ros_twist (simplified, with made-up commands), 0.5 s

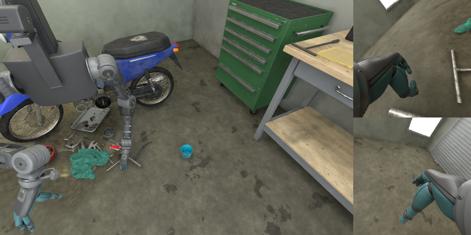R 633 -68 683, 0 10 -99, 67 -74 -7, 96, tips 15 -12 123, 21 106 124, 4 106 125, -13 107 122. L 155 156 44, 6 -2 -100, -88 47 -6, 11, tips 17 -28 107, 17 -66 108, 6 -42 73, -10 -40 66. Base. Camera 986 303 1370, -66 24 -72, 35 94 0

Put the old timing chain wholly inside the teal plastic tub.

right_twist: {linear: {x: 0.000, y: 0.000, z: 0.000}, angular: {x: 0.00, y: 0.00, z: 0.00}}
right_gripper: {position: 0.096}
right_thumb: {thumb_x: 0.000, thumb_y: 0.000, thumb_z: 0.000}
right_index: {index_x: 0.000, index_y: 0.000, index_z: 0.000}
right_middle: {middle_x: 0.000, middle_y: 0.000, middle_z: 0.000}
right_ring: {ring_x: 0.000, ring_y: 0.000, ring_z: 0.000}
left_twist: {linear: {x: -0.045, y: 0.055, z: 0.015}, angular: {x: -0.03, y: -0.07, z: 0.73}}
left_gripper: {position: 0.013}
left_thumb: {thumb_x: 0.000, thumb_y: 0.000, thumb_z: 0.000}
left_index: {index_x: 0.000, index_y: 0.000, index_z: 0.000}
left_middle: {middle_x: 0.000, middle_y: -0.003, middle_z: 0.001}
left_ring: {ring_x: 0.000, ring_y: 0.000, ring_z: 0.000}
cmd_vel: {linear: {x: 0.000, y: 0.000}, angular: {z: 0.000}}
